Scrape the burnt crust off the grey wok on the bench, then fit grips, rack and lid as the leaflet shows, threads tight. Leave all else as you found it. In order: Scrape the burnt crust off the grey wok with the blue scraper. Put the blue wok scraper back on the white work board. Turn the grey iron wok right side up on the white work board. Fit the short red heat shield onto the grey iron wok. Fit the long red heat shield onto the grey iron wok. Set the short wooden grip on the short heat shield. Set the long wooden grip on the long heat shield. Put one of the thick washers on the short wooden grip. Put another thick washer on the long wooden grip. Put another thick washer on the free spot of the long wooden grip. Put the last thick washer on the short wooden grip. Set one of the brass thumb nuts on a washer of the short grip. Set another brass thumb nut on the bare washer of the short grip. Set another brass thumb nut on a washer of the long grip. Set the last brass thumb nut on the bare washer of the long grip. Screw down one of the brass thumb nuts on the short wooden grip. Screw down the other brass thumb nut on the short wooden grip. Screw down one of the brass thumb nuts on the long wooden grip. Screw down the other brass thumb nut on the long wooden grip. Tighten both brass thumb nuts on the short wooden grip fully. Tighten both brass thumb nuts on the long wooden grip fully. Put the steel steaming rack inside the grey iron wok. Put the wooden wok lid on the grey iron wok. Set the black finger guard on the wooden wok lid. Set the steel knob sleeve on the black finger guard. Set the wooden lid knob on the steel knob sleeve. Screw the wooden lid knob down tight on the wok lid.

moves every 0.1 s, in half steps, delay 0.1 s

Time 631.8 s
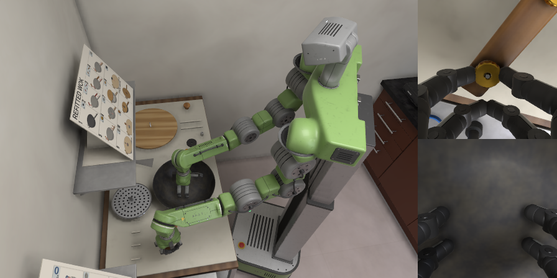C551 R472824434499600500494500400070t519457646i518543646m482543647r482457647e543747462 L460807356501600500591499542018t519516645i518483646m482495645r482505645e533742379

Lt499477488
L500498500500502500500
Rr500499501
hold
L500498500500502500500
L500498500500504500500
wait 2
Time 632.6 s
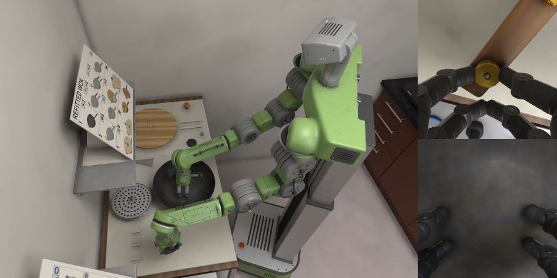C551 R472824434499600500494500400070t519457646i518543646m482543647r482457646e543747462 L460807356501600500591499541018t519516645i518483646m482495645r482504645e533742379

hold
hold
L499498501500502500500
Le503510500
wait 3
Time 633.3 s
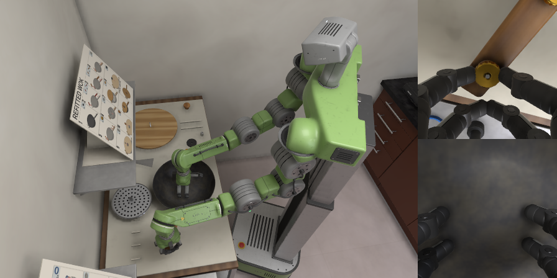C551 R472824434499600500494500400070t519457646i518543646m482543647r482457646e543747462 L460807356501600500591499541018t519516645i518483646m482495645r482504645e533742379

hold
hold
Rr500498501
L501496501
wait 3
L500498500500508500500
Rr500499502 L497498500500516500500
L497496500500526500500
L496496499501534501500
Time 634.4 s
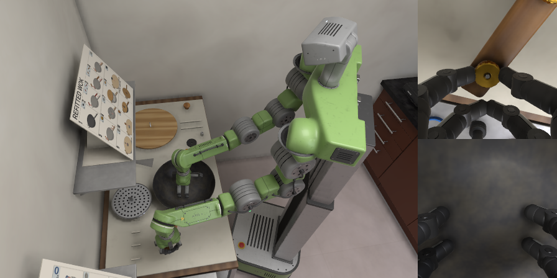C551 R472824434499600500494500400070t519457646i518543646m482543647r482457646e543747462 L460807356501600500594499534018t519517645i518483646m482495645r482504645e532742379

Rm500499499 L494498497501538501500
R511528502500500497500 L496498496500536500500
L496498496500532500500
Rm500501500r500497501 L497498494500526500500
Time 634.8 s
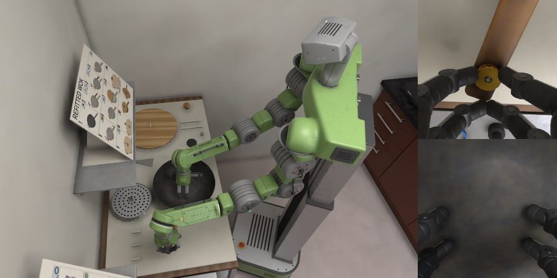C551 R472824434499600500494500400071t519457646i518544646m482542646r482458647e543747462 L459806356500600500599500513016t519516645i518485646m482495645r482504645e532743379

hold
hold
Ri500506502m500500501r500497502 L500498494
R511526502
hold
